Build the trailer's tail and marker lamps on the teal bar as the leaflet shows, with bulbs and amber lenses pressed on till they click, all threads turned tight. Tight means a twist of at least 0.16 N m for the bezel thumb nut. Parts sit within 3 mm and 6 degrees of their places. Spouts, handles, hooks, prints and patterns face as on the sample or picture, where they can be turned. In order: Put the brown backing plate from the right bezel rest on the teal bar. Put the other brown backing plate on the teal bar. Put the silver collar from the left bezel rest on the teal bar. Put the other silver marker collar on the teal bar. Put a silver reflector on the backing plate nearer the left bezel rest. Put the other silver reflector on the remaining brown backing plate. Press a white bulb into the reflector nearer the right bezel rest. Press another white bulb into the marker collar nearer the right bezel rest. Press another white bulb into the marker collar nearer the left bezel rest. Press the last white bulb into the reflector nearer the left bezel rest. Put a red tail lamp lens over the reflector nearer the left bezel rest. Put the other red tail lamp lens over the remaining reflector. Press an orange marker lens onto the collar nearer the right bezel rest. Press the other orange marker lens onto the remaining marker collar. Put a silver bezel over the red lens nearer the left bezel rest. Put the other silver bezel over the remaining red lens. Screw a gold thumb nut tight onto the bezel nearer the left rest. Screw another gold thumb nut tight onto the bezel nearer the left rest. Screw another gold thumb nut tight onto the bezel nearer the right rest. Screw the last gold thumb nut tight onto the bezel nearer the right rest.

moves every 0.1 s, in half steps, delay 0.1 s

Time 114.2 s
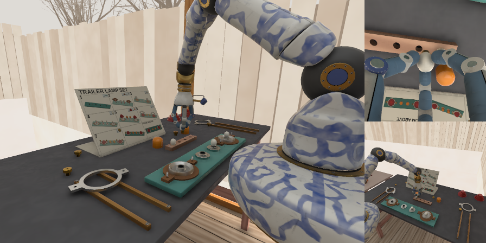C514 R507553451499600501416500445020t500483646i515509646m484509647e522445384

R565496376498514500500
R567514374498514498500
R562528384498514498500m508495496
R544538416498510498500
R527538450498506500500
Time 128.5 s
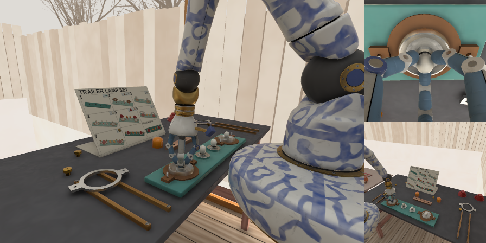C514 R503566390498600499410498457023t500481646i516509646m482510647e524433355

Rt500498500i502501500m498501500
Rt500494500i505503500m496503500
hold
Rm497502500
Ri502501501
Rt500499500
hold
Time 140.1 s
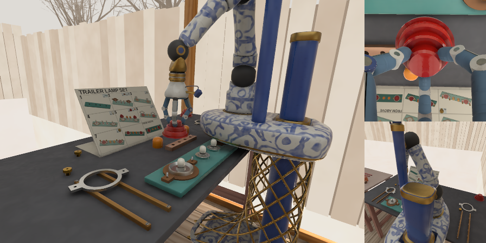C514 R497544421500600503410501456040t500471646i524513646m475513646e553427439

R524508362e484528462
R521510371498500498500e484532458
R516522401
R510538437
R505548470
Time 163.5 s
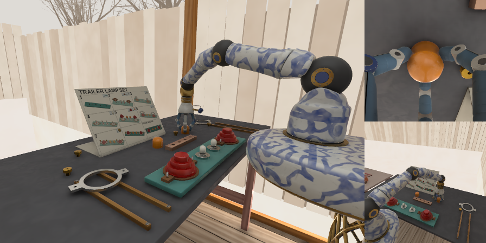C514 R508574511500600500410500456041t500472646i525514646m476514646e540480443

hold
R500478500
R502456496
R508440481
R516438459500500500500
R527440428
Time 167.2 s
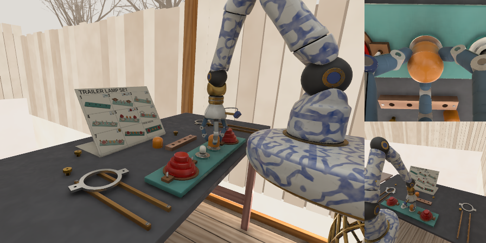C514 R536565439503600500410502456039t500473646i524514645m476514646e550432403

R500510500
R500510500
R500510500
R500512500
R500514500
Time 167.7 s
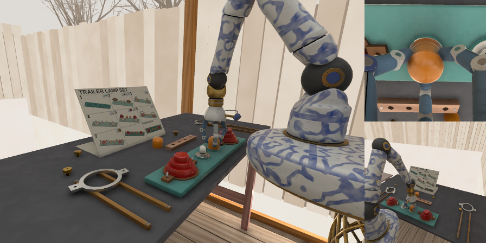C514 R536567440503600500410502456039t500473645i524514645m477514645e549433404

R500518500
R500522500m528483483
R500526500
R500498500
hold
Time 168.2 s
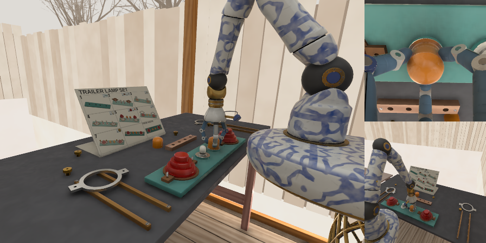C514 R536567440502600500410502456039t500473645i524513644m477514644e549433404

hold
R500500500
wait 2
R500498500
R500494500
R500494500
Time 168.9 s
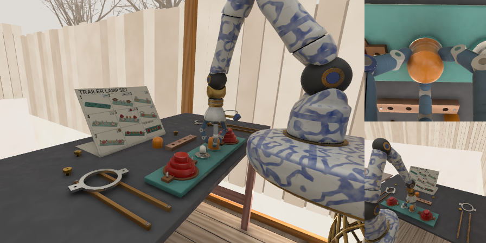C514 R536567440503600500410502456039t500472645i525513645m477514645e549433404

hold
hold
R500500500
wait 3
Rt500514495i482490492m518490492
Rt500502499i497498499m503498499
Rt500499500i501500500m499500500
Rt500499500i501501500m499501500
Rt500499500i501501500m499501500
Rt500498500i501501500m499501500
Rt500497500i502501500m498501500
hold
Rt500498500i502501500m497502500
Rt500498501i502502501m497502501
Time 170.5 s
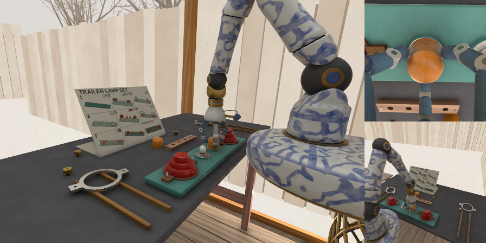C514 R536567440503600500410502456049t500467646i528516645m473516645e549433404

Rt500498501i502502501m497502501
Rt500498501i502502501
hold
Rt500499500m499500500
hold
R500490500t500496500i503502501m497502501
R500468500t500497500i503502500m497502500
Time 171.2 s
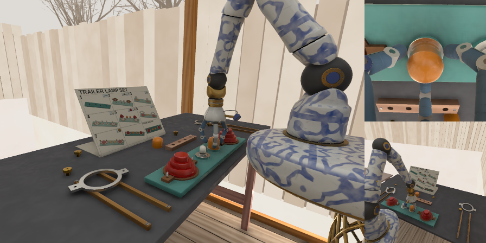C514 R536567440503600500410502456056t500464647i531518646m469518646e550432403

R498448500
R488434503
R467438509500498500500
R434454518500494500500
R403472527500492502500
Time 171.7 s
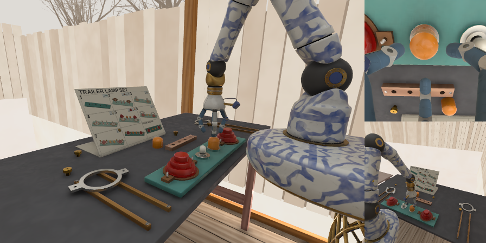C514 R531553441502600500411502455062t500461647i534520646m466520646e555427397

R382484533498490502500e445538505
R374494536500488502500
R368508535500488504500
R372520534500488504500
R378530532500488504500
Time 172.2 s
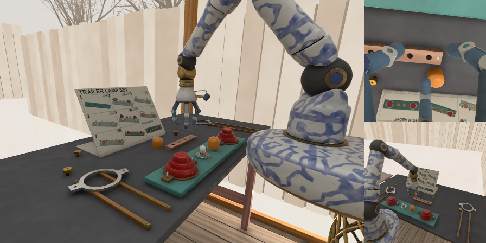C514 R500551450502600499416501446062t500461647i534520646m466520646e538441401

R395534530502490504500
R421530522
R450520513502498504500e473542511
R477510506e486520503
hold
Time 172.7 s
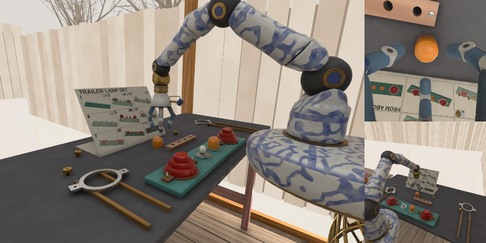C514 R478557455501600500419501441062t500461647i534520646m466520646e529455405

R500500502500500502500
R500500500
R498508500
R494530501
R492550501
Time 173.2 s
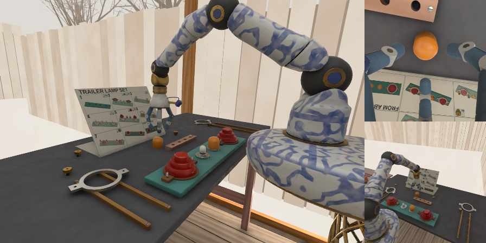C514 R478559455500600500419500441062t500461647i534520646m466520646e528457406

R494562501
R498560502
R500546500
R500530500
R500514500
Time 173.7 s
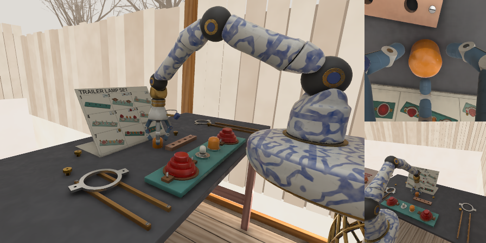C514 R477573456500600499419500441062t500461647i534520646m466520646e524464409

hold
hold
Rt500505500i497498500m503498500
Rt500510500i492495500m508495500
Rt500512500i490494500m510494500
Rt500508500i490494500m510494500
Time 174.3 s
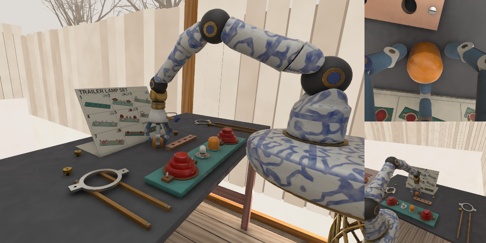C514 R477574456500600500419500441050t500468647i529517646m471517646e524465409

Rt500505500i496498500m504498500
Rt500503499
Rt500507497i493496497m507495497
Rt500511496i488493495m513492495
Rt500512496i486492494m514491494
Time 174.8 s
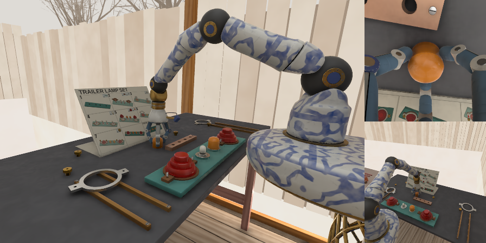C514 R477574456500600500419500441041t500473647i525514647m475515647e524465409

Rt500511496
hold
hold
R500478500
R504458498
R517444488500502500500
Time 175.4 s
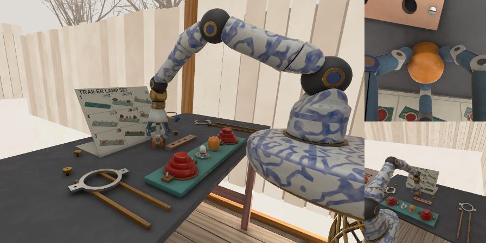C514 R477571456500600500419500441040t500473647i524514646m475515647e525462408

R533442473500504500500e525440466
R557442453500506500500e537422451
R581446438500508500500e552412445
R596454427500510500500
R600462423500512498500
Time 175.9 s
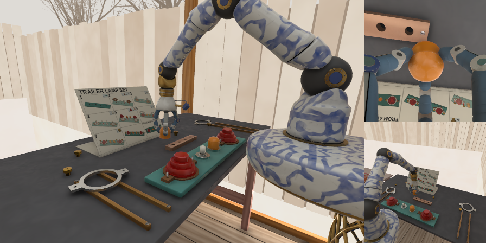C514 R490557445498600500416499446040t500473647i524514646m475514647e537441397

R600474421500512498500
R602484422500512498500
R600496425500510498500
R589506432500508498500
R561520454e522486480
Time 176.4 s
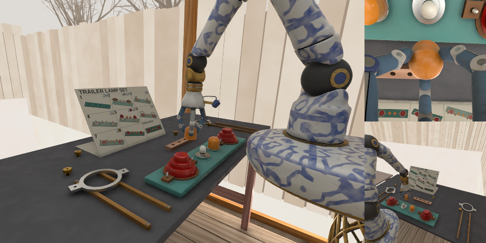C514 R516552425498600502411499454040t500473647i524514646m475514647e556426387

R535526473500504498500e495502491
R515520489e490506499
hold
hold
hold
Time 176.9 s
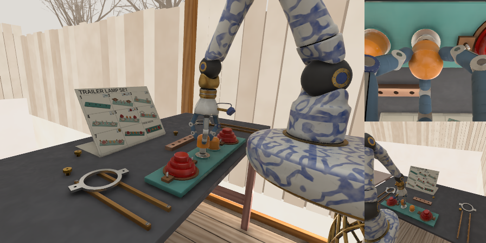C514 R523557420498600502410499457040t500473647i524514646m475514647e555426386

R498510500498500498500
R500522500m515493494
R500526500
R500524500
R502514500
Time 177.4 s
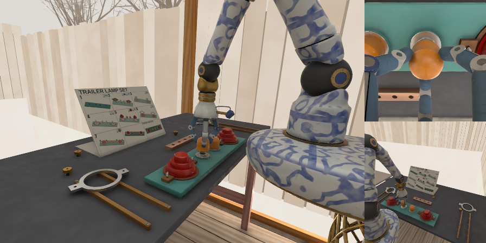C514 R523561420500600501410500457040t500473646i525514646m475515646e551429388

hold
hold
hold
R500500500t500517493i479488490m522488489
R498502502498500498500t500524488i470483482m531483481
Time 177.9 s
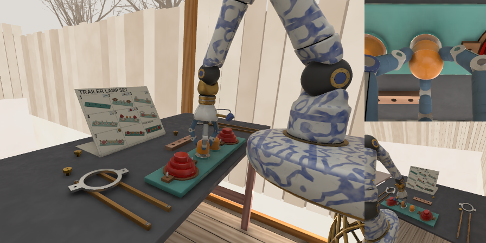C514 R523562420499600501410500457040t500474646i525514646m475515646e551429388

R498504502t500525488
R498506502i469483481
R500508500m530482482
R500510500
R500510500
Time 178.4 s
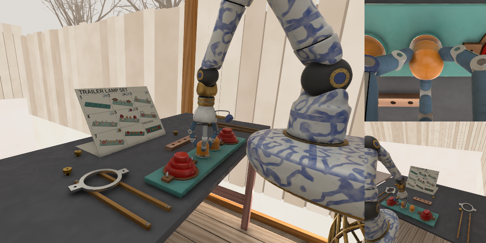C514 R523564420500600500410501457039t500474646i524514646m476514646e549430389

R500512500
R500514498
R500518498i471482483
R500520498
R500522498
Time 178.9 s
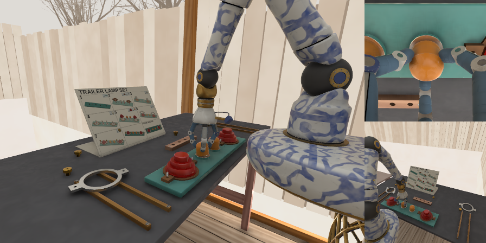C514 R523565420501600500410501456038t500475645i523514645m475514645e547431390

R500522500
R498500502
hold
hold
hold
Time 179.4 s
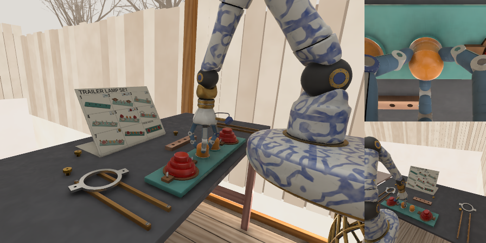C514 R523565420501600500410501457039t500474646i524514645m475514646e548431390

hold
hold
R498502500
R500498500
R500496500
R500496500
hold
hold
R500500500
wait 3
Rt500515493i481489491m519489491
Rt500503499i496498499m504498499
Rt500499500i501500500m499500500
Rt500499500i501501500m499501500
Rt500499500i501501500m499501500
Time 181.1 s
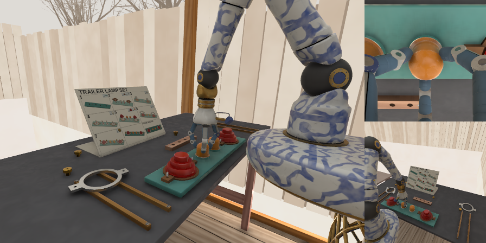C514 R523565420500600500410500457044t500471646i526516646m473515646e548431390

Rt500498500i502501500m499501500
Rt500493500i505503500m495503500
Rt500493500i505503500
Ri503501500m497502500
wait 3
R500476500t500495501i505503501m496503501
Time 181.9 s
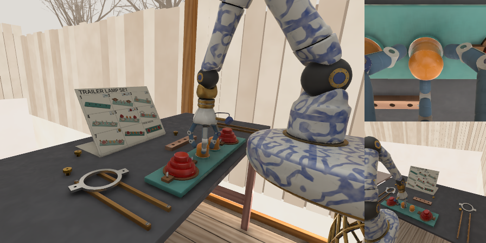C514 R523565420500600500410500457056t500464646i531518646m469518646e548431390

R498452500500498500500t500489501i510506501m491505501
R490438495500494500500t500485500i514508500m487508500
R475438487500490500500t500483500i515509500m485509500
R445452470498484500500
R418470454498478498500
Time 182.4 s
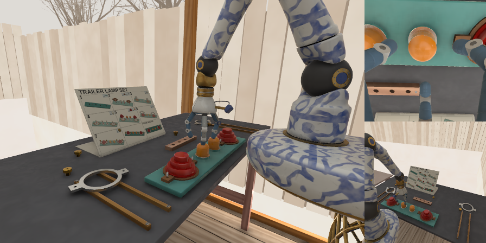C514 R519552418500600500412500452091t500446647i546527647m454527647e556425384

R395482441500470498500
R386484436500466500500e459528466
R384488434500462502500e453534469
R384494434498460502500e448540475
R382506436498460502500
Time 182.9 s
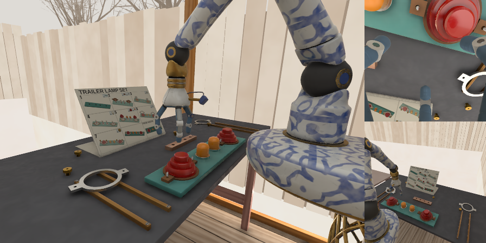C514 R491548403501600500430501428099t500442647i550529647m450529647e545433376

R382516436498460502500
R384526436500462502500
R386532438500464504500
R391538441498468504500
R401538446498472504500
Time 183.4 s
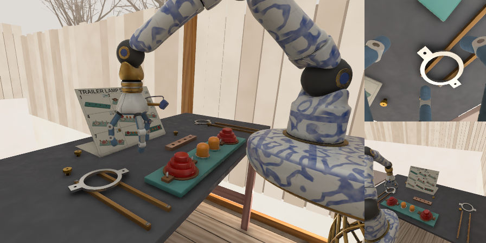C514 R460553386501600501459501409099t500442647i550529647m450529647e528453373

R424532458498480502500
R448524473498488502500
R473514489500494504500
R490504497500498504500
R500500500
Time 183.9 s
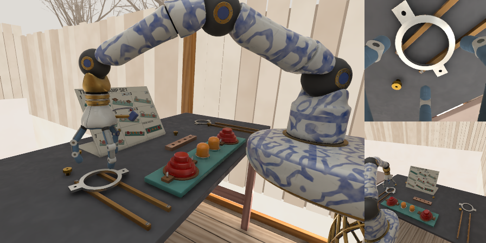C514 R445559378501600500471500404099t500442647i550529647m450529647e520466372

hold
hold
hold
R500520500
R498542500e489528493
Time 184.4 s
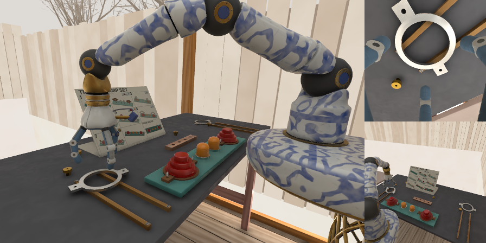C514 R445559378500600500471500404099t500442647i550529647m450529647e520466373

R496554500
R496554498
R498544498
R500532500
R500516502
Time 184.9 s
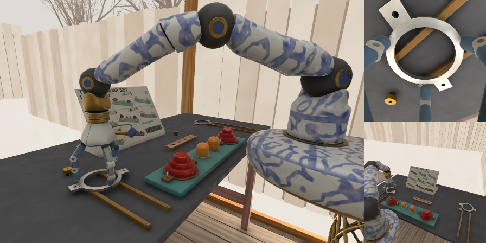C514 R445572378500600500471500404099t500442647i550529647m450529647e518474372

Rm499500500
hold
R502508500
Rt500500499
Rt500503500i498498500m502498500
Rt500508500i493496500m507495500
Rt500512500i489494500m511493500
Ri489494500
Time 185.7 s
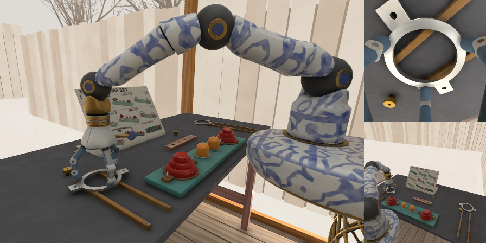C514 R445573378500600500471500404096t500444646i549528646m451529646e518474372

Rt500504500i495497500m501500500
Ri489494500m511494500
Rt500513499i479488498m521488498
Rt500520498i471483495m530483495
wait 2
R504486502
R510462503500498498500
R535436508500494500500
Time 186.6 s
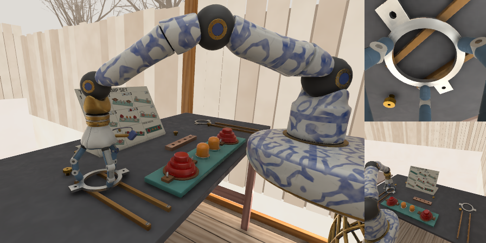C514 R445571378500600500472500404093t500446647i547527647m451528646e519471372

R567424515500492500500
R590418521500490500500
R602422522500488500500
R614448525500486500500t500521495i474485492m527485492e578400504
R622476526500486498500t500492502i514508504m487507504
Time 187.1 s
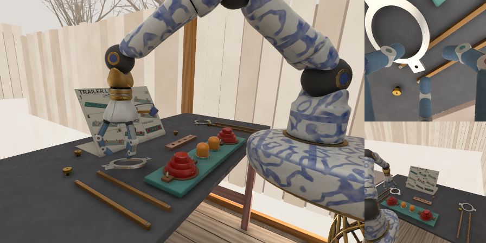C514 R465552382499600499480499402040t500466645i522512642m478513642e536443373

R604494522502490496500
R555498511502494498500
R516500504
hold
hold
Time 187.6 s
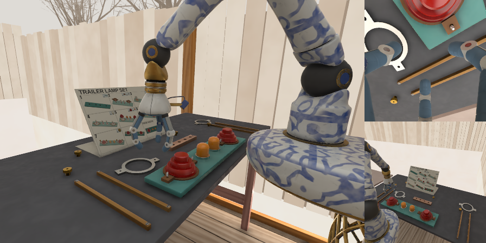C514 R482551386499600500486500401070t500456647i537522647m463521647e543435374

R488502515500502500500
R475504534500506500500t500494500i505503500m494503500
R456508558500510500500t500488500i510506500m490506500
R445512573500514500500t500487500i511507500m488507500
R445530571500516500500
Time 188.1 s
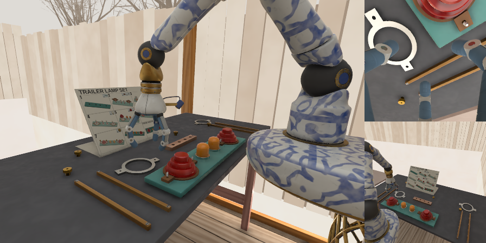C514 R475552394499600500481500402087t500448647i544526647m456525647e537441379

R456546556500514500500
R470548537500510500500
R482540524500506500500
R491524513
hold
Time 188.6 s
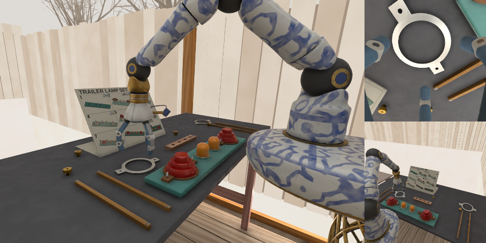C514 R467562406501600500472500404099t500442647i550529647m450529647e528451385

hold
hold
R500520500
R500540502e484524496
R500554502
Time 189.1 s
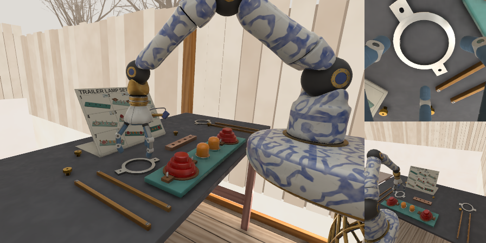C514 R466565406500600500472500404099t500442647i550529647m450529647e526454384

R498552500
R500542500
R500530502
R500516500
hold
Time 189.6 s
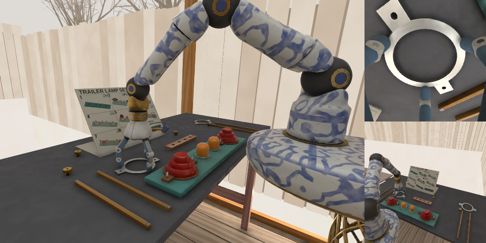C514 R466576406500600500472500404100t500442647i550529647m450529647e523459385

Ri501500500
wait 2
Rt500503500i498498500m502499500
Rt500508500i493496500m507496500
Rt500512500i490494500m510494500
Ri490494500m511494500
Ri490494500m500499500
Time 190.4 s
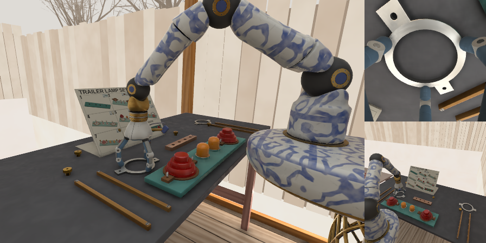C514 R466576406500600500472500404094t500447647i548528646m451528646e523459385

Rt500501500i493496500m507496500
Rt500509499i483490499m517490499
Rt500517498i474484496m528484496
Rt500520497i471483494m530484495
hold
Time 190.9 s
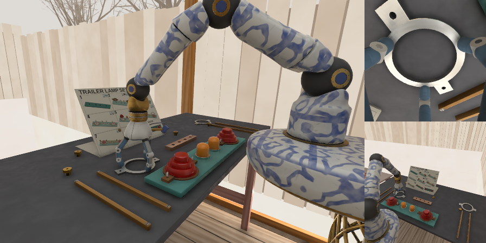C514 R466576406500600500472500404093t500447647i547527646m451528646e523459385

hold
R502486500
R502460500
R504420496500496500500
R511394495500492500500
R519398492500490500500
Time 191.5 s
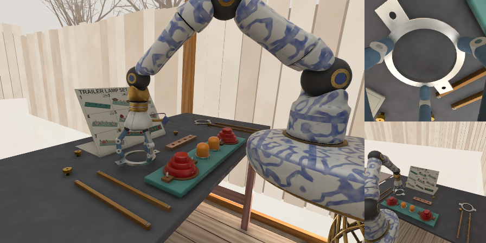C514 R467561406500600500474500403093t500447647i547527646m451528646e529450385

R531422487500490500500e546442482
R559456476500490500500
R584482462500488500500
R607494454502486500500
R618498449502484498500
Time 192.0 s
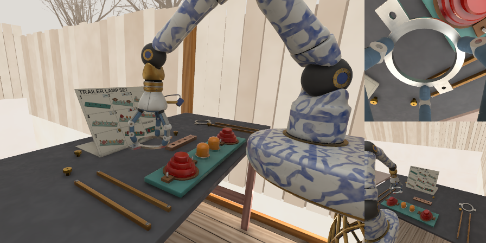C514 R484551398499600500485500401093t500447647i547527646m451528646e544434380

R607504452500486498500
R586510462500490498500
R552524479500494498500
R523534490
R506526499
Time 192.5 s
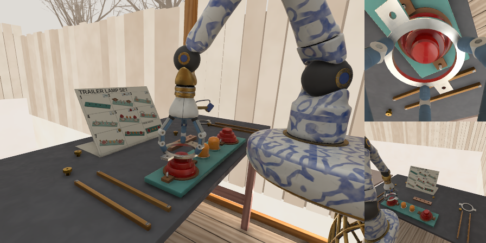C514 R503555390499600501493501400093t500447647i547527646m451528646e552428379

hold
hold
hold
hold
R498500502498500498500
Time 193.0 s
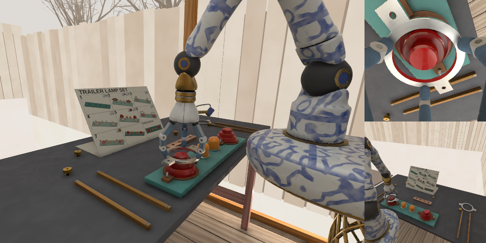C514 R503557390499600500493500400093t500447647i547527646m451528646e551429379

R496502502
R498506502
R500510502
R502510500
R500510500e492506495
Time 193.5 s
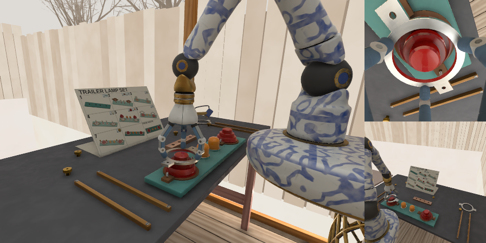C514 R503559390500600500493500400093t500447647i547527646m451528646e549430379

R500510500e492506495
R500510500e492506497
R500510500e492506501
R500510500e492506501
R500510500e492506501
